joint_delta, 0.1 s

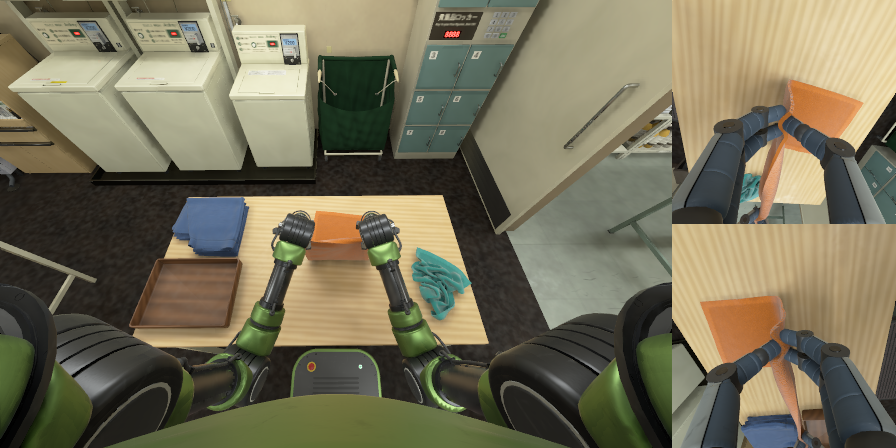R joints -20 -2 118 -18 -75 -156, 510 -108 1045, 6 0 -100, -99 10 -6, 0, tips 0 -11 144, 12 4 146, -12 5 147. L joints -21 -2 117 -20 -75 -153, 512 107 1045, 7 0 -100, 99 14 7, 0, tips 0 5 144, 12 -6 146, -12 -7 146. Torso joints 788. Base. Head 0 57. Camera 124 0 1781, 53 0 -85, 0 -100 0

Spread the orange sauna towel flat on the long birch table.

R492470499496517516500t500520490i500483492m500483491 L492472498496516516501t500481489i500515493m500516493 B500500500
